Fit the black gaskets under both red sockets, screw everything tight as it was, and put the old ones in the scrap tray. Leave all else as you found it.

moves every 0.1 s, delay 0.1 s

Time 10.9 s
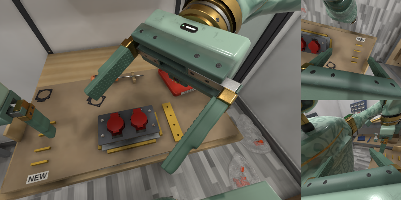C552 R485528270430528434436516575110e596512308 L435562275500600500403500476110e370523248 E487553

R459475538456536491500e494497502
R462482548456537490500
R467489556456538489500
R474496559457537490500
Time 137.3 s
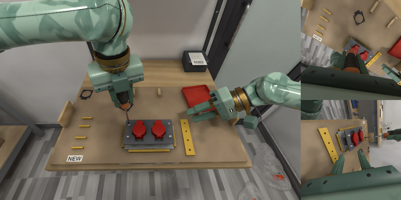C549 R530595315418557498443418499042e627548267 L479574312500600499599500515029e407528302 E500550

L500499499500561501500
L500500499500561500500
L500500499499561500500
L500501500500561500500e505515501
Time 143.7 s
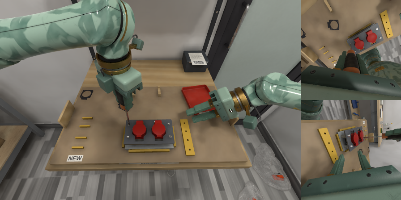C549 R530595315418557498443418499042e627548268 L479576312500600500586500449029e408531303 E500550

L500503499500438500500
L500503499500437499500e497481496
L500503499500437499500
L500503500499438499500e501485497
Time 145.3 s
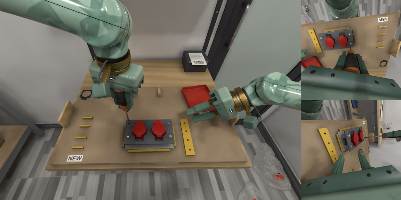C549 R530595315418557498443418499042e627548268 L479576312500600501402500521029e414494292 E500550

L500503500500442499500e508490495
L500503500499462499500
hold
L500503499500496500500
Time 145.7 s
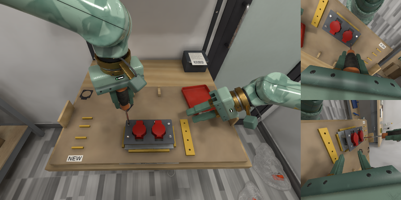C549 R530595315418557498443418499042e627548267 L479576312500600500410500457029e418488289 E500550

hold
hold
L500498500500504500500
L500494500500510500500
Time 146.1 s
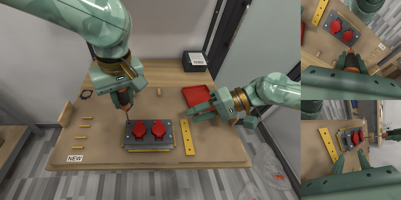C549 R530595315418557498443418499042e627548267 L479576312499600501410500456029e418488289 E500550

L500493500499524500500
L500496499499539500500
L500500499500551500500
L500500500500558500500
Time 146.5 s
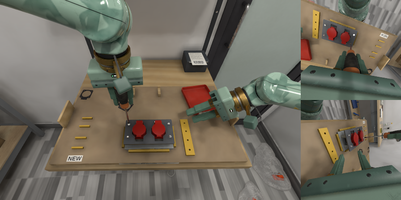C549 R530595315418557498443418499042e627548267 L479574312500600500400500498029e415492291 E500550

L500500500500560500500
L500500500500561500500
L500500499500561500500
L500500499500560501500
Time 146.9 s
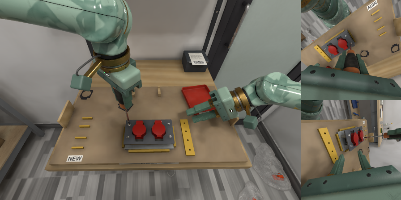C549 R530595315418557498443418499042e627548267 L479574312501600500444500583029e409505296 E500550

L500500499500561501500
L500500499500561500500
L500500500500560500500
L500500499500561501500
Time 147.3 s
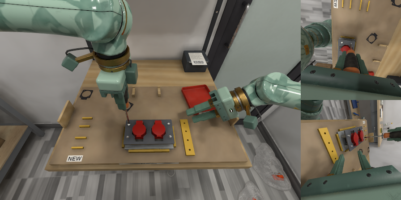C549 R530595315418557498443418499042e627548267 L479574312501600500530500595029e407516299 E500550

L500499499500561501500e501527507
L500499499500561500500
L500500500500560500500
L500500500500560501500
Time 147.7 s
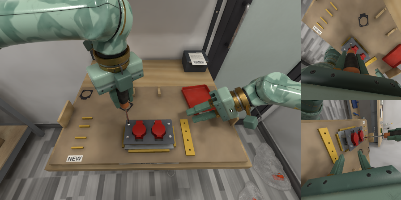C550 R530595315418557498443418499042e627548267 L479574312501600500593500537029e407526302 E500550

L500500499500561501500
L500500499499561500500
L500500499499561500500e506526503
L500500499500561500500
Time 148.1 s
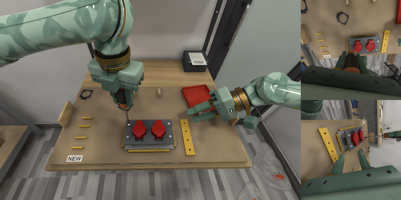C549 R530595315418557498443418499042e627548267 L479574312500600499592500460029e408533303 E500550

L500501499500561500500e504513501
L500502500500557500500e502506500
L500504500500536500500
L500506499500510500500
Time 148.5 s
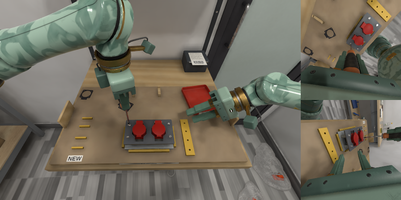C549 R530595315418557498443418499042e627548267 L479575312500600500530500405029e410541304 E500550

L500505499500479500500
L500504499500455500500
L500503499500443500500
L500503500500439500500
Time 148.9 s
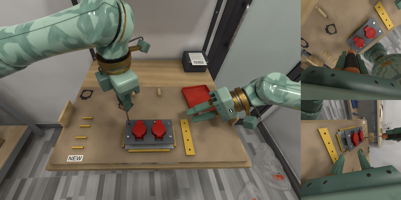C549 R530595315418557498443418499042e627548268 L479576312500600500572500431029e409536303 E500550

L500503500499437500500e496480498
L500503499500437500500
L500503499500437500500
L499503499500438499500
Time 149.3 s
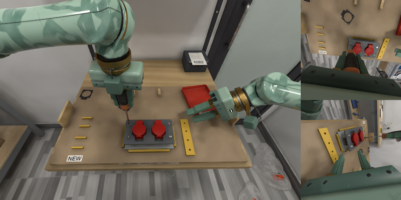C549 R530595315418557498443418499042e627548267 L479575312500600500599500514029e407525302 E500550

L499503499500438499500
L500503499499438500500e500485497
L500503500499438500500
L500503499499438500500
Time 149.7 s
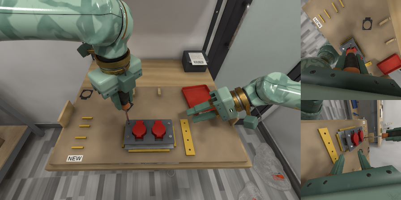C549 R530595315418557498443418499042e627548267 L479575312500600500561500579029e407519300 E500550

L500503499500437499500
L500503499500437499500
L500503499499438499500
L500503500499438499500
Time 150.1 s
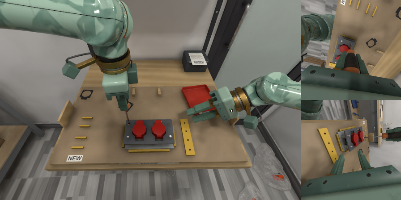C549 R530595315418557498443418499042e627548267 L479575312500600501465499594029e409507297 E500550

L500503499500438500500
L500503499500437500500
L500503499500437499500
L500503499500438499500
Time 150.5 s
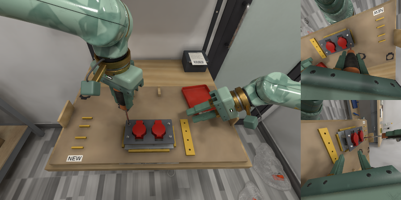C549 R530595315418557498443418499042e627548267 L479575312500600501405500532029e413496293 E500550

L500503499500438499500
L500503500500442499500e512485493
L500503500500462500500
L500503500500485500500
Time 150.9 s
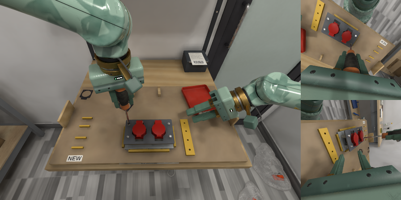C549 R530595315418557498443418499042e627548268 L479576312499600501408500461029e417490290 E500550

hold
hold
L499498500500503499500
L499494500499509499500
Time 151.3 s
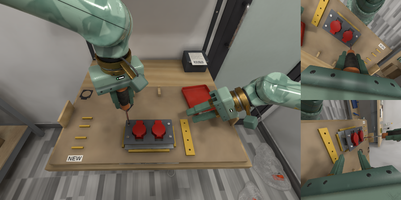C549 R530595315418557498443418499042e627548267 L479575312500600501409500458029e417489289 E500550

L500494500499524500500
L500497499500540500500
L500499499500552500500
L500499500500557500500
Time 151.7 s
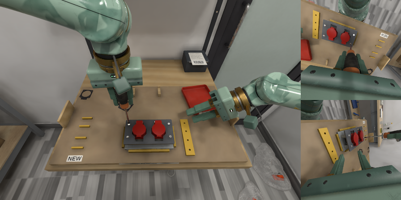C549 R530595315418557498443418499042e627548267 L479574312500600500400500499029e414493291 E500550

L500500500500560501500
L500500500500560501500
L500500500500561500500
L500499500500561500500
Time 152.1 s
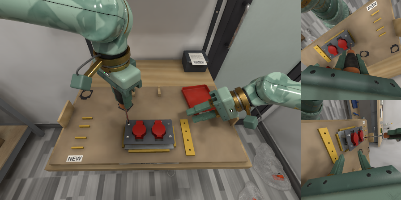C549 R530595315418557498443418499042e627548267 L479574312500600500444500583029e409506297 E500550

L500500499500561500500
L500500499500561500500
L500500499500560501500
L500500499500560501500
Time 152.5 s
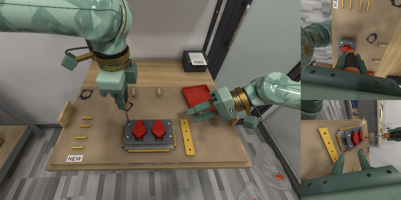C549 R530595315418557498443418499042e627548267 L479574312501600500529500596029e407516300 E500550

L501500499500561500500e501528507
L500499499500561500500
L500500500500561500500
L500499500500561501500
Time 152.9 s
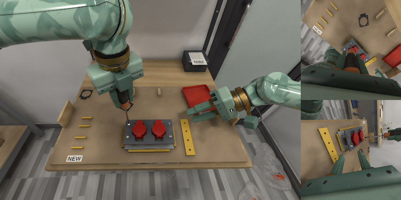C550 R530594315418557498443418499042e627548267 L479573312501600500588500547029e407524301 E500550

L500500499500561501500
L500500499500561500500e505525503
L500500499499561500500
L500500500500560500500
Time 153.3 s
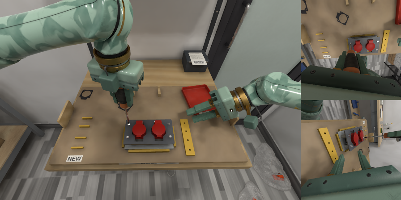C549 R530595315418557498443418499042e627548267 L479574312500600500592500460029e408534303 E500550

L500501499500560500500e503511501
L500502499500557500500e501501500
L500504500500536501500
L500506500500510500500
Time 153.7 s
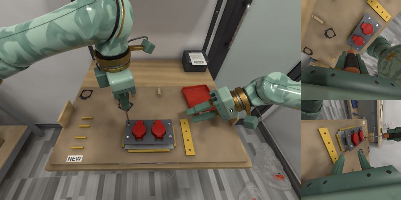C550 R530595315418557498443418499042e627548267 L479574312500600500533500406029e410540303 E500550

L500505499500479500500
L500503499500455499500
L500503499500443499500
L500503499500439500500
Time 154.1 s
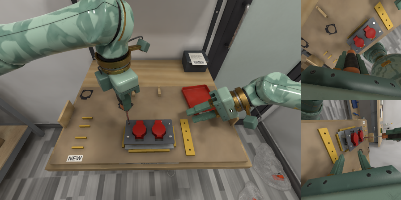C549 R530595315418557498443418499042e627548268 L479575312500600500565500424029e409537303 E500550

L500503499499438500500
L500503499499438500500
L500503499500437500500
L500503499500437500500
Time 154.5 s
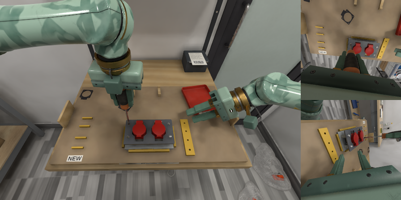C549 R530595315418557498443418499042e627548267 L479575312500600500600500502029e407526302 E500550

L500503499499438499500e500483496
L500503499499438499500
L500503499499437499500
L500503499500438500500
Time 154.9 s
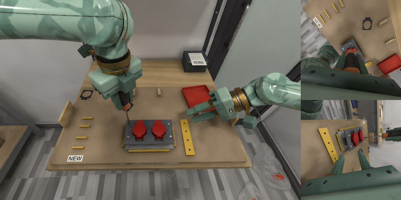C549 R530595315418557498443418499042e627548268 L479576312501600500560499580029e407518300 E500550

L500503499499438500500
L500503499499438499500
L500503499500437499500
L500503499500437500500
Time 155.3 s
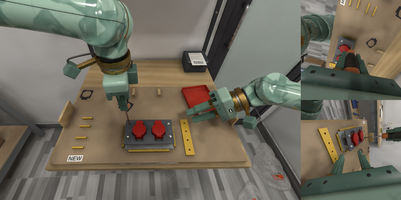C549 R530595315418557498443418499042e627548268 L479576312500600501465500594029e410505297 E500550

L500503499500438500500
L500503499500438499500
L499503499500437499500
L499503499500437499500
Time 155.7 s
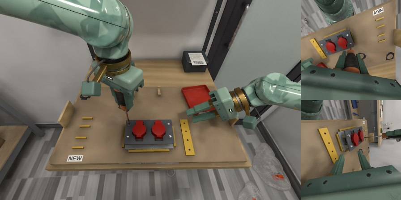C549 R530595315418557498443418499042e627548268 L479576312500600501405500532029e414494292 E500550

L500503500500438499500e513483491
L500503500500442500500e507491495
L499503500500462500500
L499503500500485499500
